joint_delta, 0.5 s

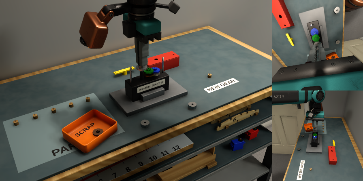R joints -37 11 82 0 86 -56, 633 428 137, 0 0 -100, -100 -4 0, 8. Camera 6 755 520, 74 -36 -56, -45 -89 -2

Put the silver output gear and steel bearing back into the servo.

R501502503500495499492
